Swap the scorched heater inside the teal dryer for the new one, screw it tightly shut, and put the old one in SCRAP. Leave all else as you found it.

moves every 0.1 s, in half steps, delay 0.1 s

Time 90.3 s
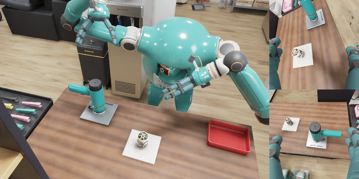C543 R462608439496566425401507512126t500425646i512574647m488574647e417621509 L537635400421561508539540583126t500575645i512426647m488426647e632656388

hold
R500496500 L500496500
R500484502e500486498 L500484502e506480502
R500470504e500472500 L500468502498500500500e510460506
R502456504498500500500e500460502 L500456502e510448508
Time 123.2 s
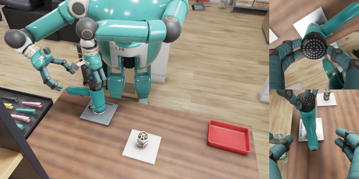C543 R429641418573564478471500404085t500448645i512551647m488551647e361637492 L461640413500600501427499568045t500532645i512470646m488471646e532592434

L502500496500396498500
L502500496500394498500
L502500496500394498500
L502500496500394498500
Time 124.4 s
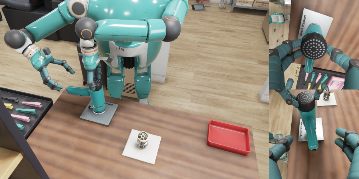C543 R429641418573564478471500404085t500448645i512551647m488551647e361637492 L460640413500600500515500401044t500532645i512469647m488471646e532591434

L504498500502396498500
L504498502502396498500e502506498
L504500502500396498500
L502500502500396500500
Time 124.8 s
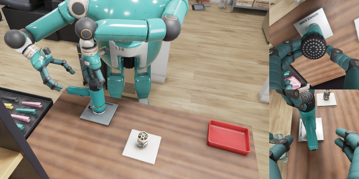C543 R429641418573564478471500404085t500448645i512551647m488551647e361637492 L461640412500600500581500441044t500531645i512469647m488470646e532592434

L502498502502402500500
L502500502502438500500
hold
hold
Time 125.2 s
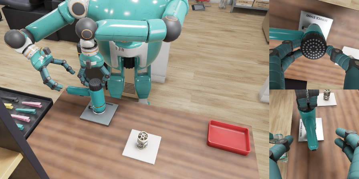C543 R429641418573564478471500404085t500448645i512551647m488551647e361637492 L461640412500600500600500494044t500531645i512469647m488470647e532592434

hold
Lt500488497i500510498m500510498
Lt500501500i500501500m500501500
L500500502500502500500t500502500i500499500m500499500
L500500502500510500500t500503500i500497500m500497500
L500500502500548500500t500503500i500496500m500496500
L500500502500586502500t500505500i500495500m500494500
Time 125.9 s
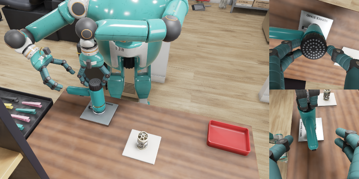C543 R429641418573564478471500404085t500448645i512551647m488551647e361637492 L461640413500600500599500486050t500534645i512466647m488468647e532591434

L500500500500602502500t500504500
L500500498500604500500i500498500
L500500500500606500500
L500500500500606502500
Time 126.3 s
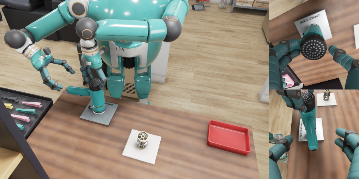C543 R429641418573564478471500404085t500448645i512551647m488551647e361637492 L461640413500600500569500428058t500538645i512463647m488463647e532592434

L500500500500606502500
L500500500500606502500
L500500500500608500500
L500500500500606500500
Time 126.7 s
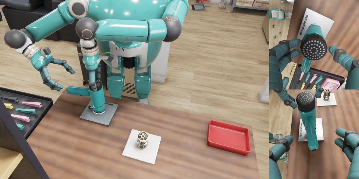C543 R429641418573564478471500404085t500448645i512551647m488551647e361637492 L461640413500600501486501401059t500538645i512463647m488463647e532592434

L500500500500606502500
L500500500500606502500
L500500500500604502500
L500500500500606502500
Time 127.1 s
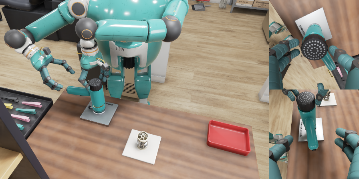C543 R429641418573564478471500404085t500448645i512551647m488551647e361637492 L461640413500600501419500441059t500538645i512463647m488463647e532592434

L500500500500606502500
L500500500498606502500
L500500500498606502500
L500500500500606500500
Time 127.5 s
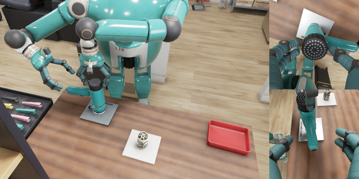C543 R429641418573564478471500404085t500448645i512551647m488551647e361637492 L461640413500600500400500507059t500538645i512463647m488463647e532592434

L500500500500606500500
L500500500500606502500
L500500500500606502500
L500500500500606502500
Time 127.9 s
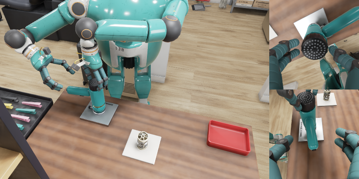C543 R429641418573564478471500404085t500448645i512551647m488551647e361637492 L461640413500600500436499577059t500538645i512463647m488463647e532592434

L500498500500606500500
L500500500500606500500
L500500500500606502500
L500500500500598502500
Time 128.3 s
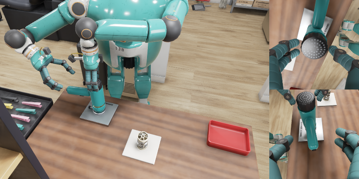C543 R429641418573564478471500404085t500448645i512551647m488551647e361637492 L461639413500600500511500599059t500538645i512463647m488463647e532592434

L500500500500560500500
L500500500500522500500
hold
L500500500
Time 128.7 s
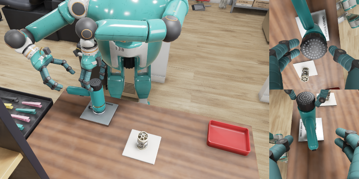C543 R429641418573564478471500404085t500448645i512551647m488551647e361637492 L461639413500600501555500583059t500538645i512463647m488463647e532592434

Lt500496500i500504500m500504500
Lt500495500i500505500m500505500
L500500500500498500500i500505500m500505500e498508500
L500500500500494500500t500495500i500505500m500505500
L500500500500492500500t500499500i500505500m500505500
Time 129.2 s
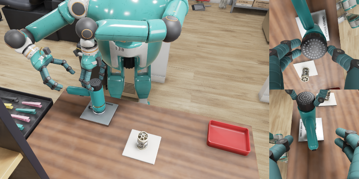C543 R429641418573564478471500404085t500448645i512551647m488551647e361637492 L461639413500600501555500584051t500535645i512467647m488466647e532592434

L500500500500486500500t500501500i500505500m500505500
L500500500500474500500t500499500i500501500m500501500
L500500500500444498500t500489498i500507498m500507498
L500500500500412498500t500479495i500514496m500513496
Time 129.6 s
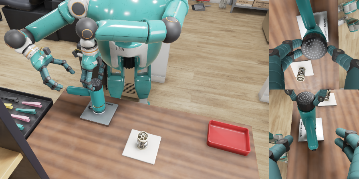C543 R429641418573564478471500404085t500448645i512551647m488551647e361637492 L461639413499600501539500592049t500535645i512469647m488469647e532593434

L500500500500396498500t500474492i500519495m500518495
L500498500500394500500
L500498498500392500500t500475492i500519495m500518495
L500498498500392498500
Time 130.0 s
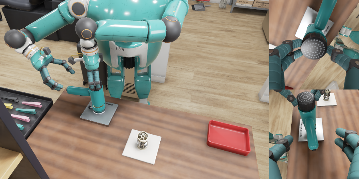C543 R429641418573564478471500404085t500448645i512551647m488551647e361637492 L461640413500600501474499596045t500532645i512470646m488471646e532592434

L500498498500394498500
L500498498500394498500
L500498498500392498500e500504500
L502498498500392498500
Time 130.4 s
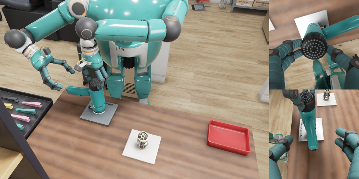C543 R429641418573564478471500404085t500448645i512551647m488551647e361637492 L461640413500600501412499548045t500532645i512470646m488471646e532592434

L502498496500394498500
L502498496500394498500
L502498498500394498500
L504498498500394498500
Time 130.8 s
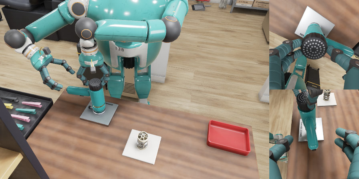C543 R429641418573564478471500404085t500448645i512551647m488551647e361637492 L461639413500600501405500470045t500532645i512470646m488471646e532592434

L504498498500392498500
L504498498500392498500
L504498498500394498500
L504498498502394498500e496504502
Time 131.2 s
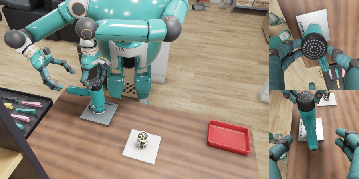C543 R429641418573564478471500404085t500448645i512551647m488551647e361637492 L460639413499600500465500406045t500532645i512470647m488471646e532591434

L504498498502394498500
L504498500502394498500
L504498500502394498500
L504498500502392498500
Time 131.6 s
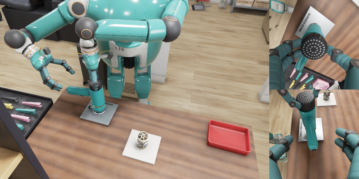C543 R429641418573564478471500404085t500448645i512551647m488551647e361637492 L461639413499600500543500410045t500532645i512470647m488471646e532592434

L504498502502394498500
L502498502500402500500
L502498500500440500500
L502498502502478500500
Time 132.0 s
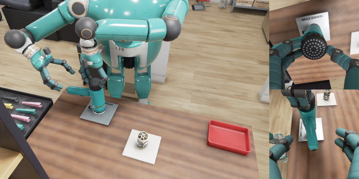C543 R429641418573564478471500404085t500448645i512551647m488551647e361637492 L461639413500600500591500458045t500532645i512470647m488471646e532591434

L500498502
L500498500
hold
hold
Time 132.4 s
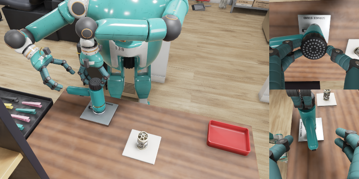C543 R429641418573564478471500404085t500448645i512551647m488551647e361637492 L461639413499600501594501467045t500532645i512470647m488471646e532591434

hold
L500480500
R504500500 L502460500500502500500
R518502498500498500500 L512452500498514500500
R536504496500494500500 L526460502500532500500
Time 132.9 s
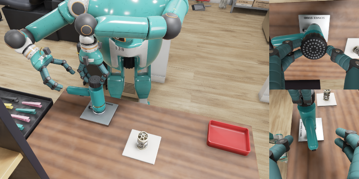C543 R429641418573564478471500404085t500448645i512551647m488551647e361637492 L461634413499600501594501466045t500532645i512470647m488471646e532588435

R558506492500490500500 L548486500500558500500e548484492
R572510489500488500500 L566516501500580500500e570502489
R560508490500490500500 L576548501500586500500e580528489
R538504496500492500500 L574570501500584502500
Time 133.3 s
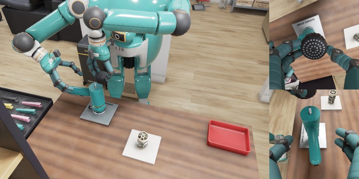C543 R443643416575564484478500402085t500448645i512551647m488551647e365639482 L473633413500600500567500425045t500532645i512470647m488471646e546588432

R516502498 L568586503502574500500
L562598503502560500500
R500500500 L554604502500552500500
L550604502500546500500
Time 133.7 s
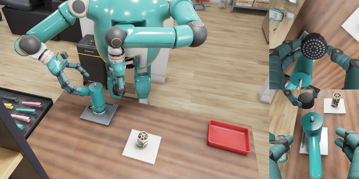C543 R446643416575564485481500402085t500448645i512551647m488551647e366639480 L487652413500600501521501402045t500532645i512470647m488471646e561601433

L544600502500538500500
L536594502500530500500
L520578502500518500500
L506558500
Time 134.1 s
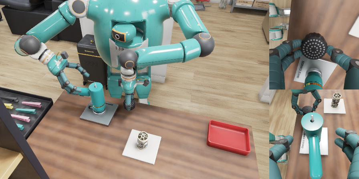C543 R446643416575564485481500402085t500448645i512551647m488551647e366639480 L496674413500600501494501400045t500532645i512470647m488471646e568611435

L500536500
L500522500
hold
hold
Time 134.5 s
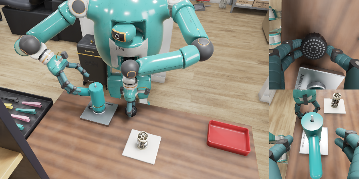C543 R446643416575564485481500402085t500448645i512551647m488551647e366639480 L497681413500600501493501400045t500532645i512470647m488471646e567614435

hold
hold
R510514500t500507500i500496500m500496500 L500500500t500482495i500515496m500514497
R520528500t500508500i500495500m500495500 Lt500494499i500505499m500505499
R528538498t500506500 Lt500501500i500499500m500499500
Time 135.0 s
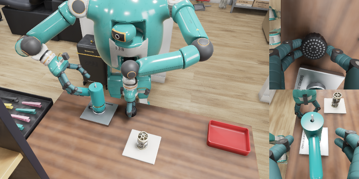C543 R448646416575564486481500402078t500453645i512548647m488548647e367641480 L497682413500600501493501400045t500532645i512469647m488470647e567614435

R532542496t500502500i500495500m500495500 L500496500t500502500i500498500m500498500
R534540496i500495500m500495500 L500484500t500503500i500497500m500497500
R532534496i500495500m500495500 L500466500498504500500t500503500i500496500m500496500
R526526496t500502500i500495500m500495500 L496450498490520498500t500512500i500488500m500487500
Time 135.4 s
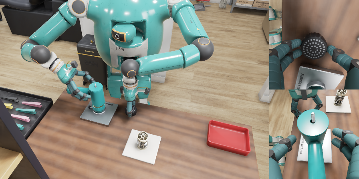C543 R456655415575564486481500402071t500455645i512543647m488543647e371645479 L497678413500600500492500400052t500536645i512466647m488467647e568612435

R520518496t500504500i500495500m500495500 L490442498484538496500t500509500m500489500
R512508498t500505500i500495500m500495500 L488444496476554492500i500492500
Rt500505500i500495500m500495500 L488454494470566492500
Rt500505500i500495500m500495500 L488460496468574490500
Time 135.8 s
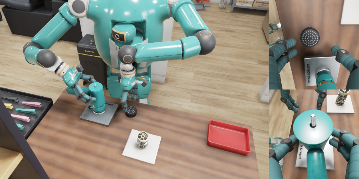C543 R459657414575564486481500402062t500459645i512538647m488538647e373647478 L495667412502599485461487409070t500544645i512456647m488457647e567605434

Rt500505500i500495500m500495500 L488466498466576490500
Rt500505500i500499500m500495500 L488466496466576490500
Rt500505500m500495500 L490468496466574490500
Rt500501500i500499500m500499500 L490468496466576492500e532468508
